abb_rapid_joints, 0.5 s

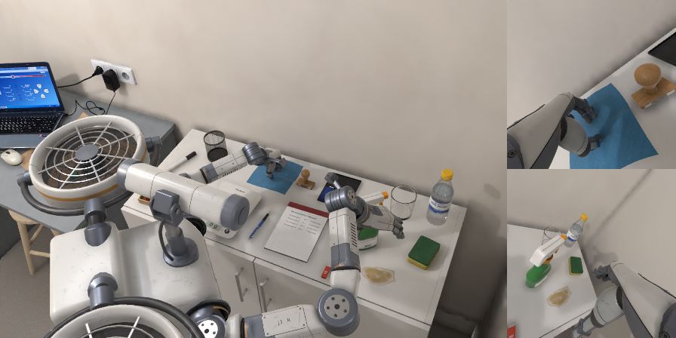R joints 99 16 -81 84 -117 88 -113, 531 8 232, 0 0 -100, 100 0 0, 96, tips 15 -12 123, 21 106 124, 4 106 125, -13 107 122, -28 104 102. L joints -3 58 12 90 31 -68 45, 412 536 15, 1 3 -100, -67 -74 -3, 28, tips 15 -25 124, 24 -69 125, 6 -67 125, -10 -40 66, -22 -39 59. Torso joints 485. Camera 95 -703 1303, 14 70 -70, 95 -29 -10
T_ROB_R: MoveAbsJ [99.1,15.5,-81.3,84.1,-116.7,87.9,-113.0], vmax, fine, tool0;
T_ROB_R: g_MoveTo 96.0;
T_ROB_R: Set_thumb [14.9,-12.0,123.1];
T_ROB_R: Set_index [21.1,105.6,124.2];
T_ROB_R: Set_middle [3.9,106.3,125.3];
T_ROB_R: Set_ring [-12.6,106.7,121.6];
T_ROB_R: Set_little [-28.2,104.3,102.2];
T_ROB_L: MoveAbsJ [-2.9,58.3,11.6,89.6,31.1,-68.2,44.9], vmax, fine, tool0;
T_ROB_L: g_MoveTo 28.2;
T_ROB_L: Set_thumb [14.6,-24.7,123.9];
T_ROB_L: Set_index [23.8,-68.9,125.4];
T_ROB_L: Set_middle [6.4,-66.8,125.2];
T_ROB_L: Set_ring [-9.8,-40.2,65.8];
T_ROB_L: Set_little [-21.5,-39.5,59.2];
Set_torso [485.5];

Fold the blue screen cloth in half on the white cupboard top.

T_ROB_R: MoveAbsJ [99.2,15.5,-81.3,84.0,-116.7,87.9,-113.1], vmax, fine, tool0;
T_ROB_L: MoveAbsJ [-5.0,57.8,12.6,91.4,30.6,-68.6,45.8], vmax, fine, tool0;
T_ROB_L: g_MoveTo 47.3;
T_ROB_L: Set_thumb [14.8,-10.7,123.9];
T_ROB_L: Set_index [23.7,-73.0,125.4];
T_ROB_L: Set_middle [6.5,-73.2,125.2];
T_ROB_L: Set_ring [-10.1,-39.9,65.9];
T_ROB_L: Set_little [-21.3,-39.4,58.7];
